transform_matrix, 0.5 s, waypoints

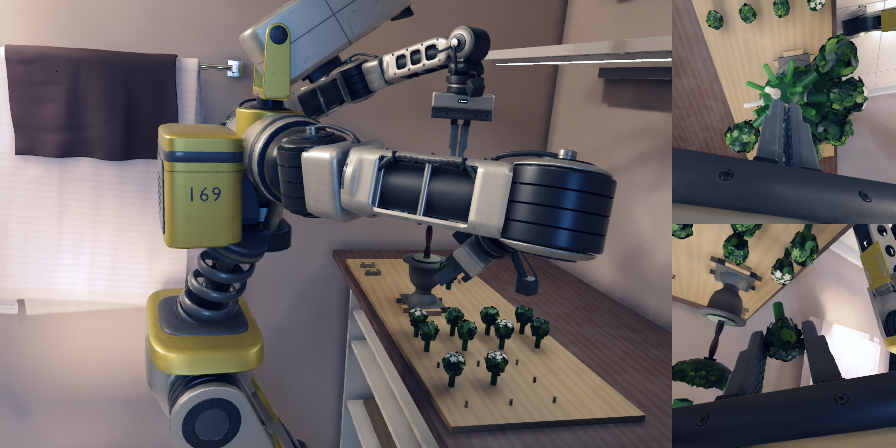R 332 -96 955, -8 75 -66, -84 -40 -36, 33. L 426 75 1122, 0 0 -100, -86 52 0, 4. Base. Camera -163 -886 1255, 33 91 -25, 94 -33 6
right matrix: 0.537 -0.840 -0.078 0.332 -0.522 -0.404 0.751 -0.096 -0.663 -0.363 -0.655 0.955; gripper: 0.033
left matrix: -0.517 -0.856 0.003 0.426 -0.856 0.517 -0.002 0.075 0.001 -0.003 -1.000 1.122; gripper: 0.004
base: 0.000 0.000 0.000

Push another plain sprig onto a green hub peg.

right matrix: 0.727 -0.686 -0.029 0.345 -0.290 -0.345 0.893 -0.074 -0.622 -0.641 -0.450 1.008; gripper: 0.032
left matrix: -0.517 -0.856 0.003 0.426 -0.856 0.517 -0.002 0.075 0.000 -0.003 -1.000 1.122; gripper: 0.000
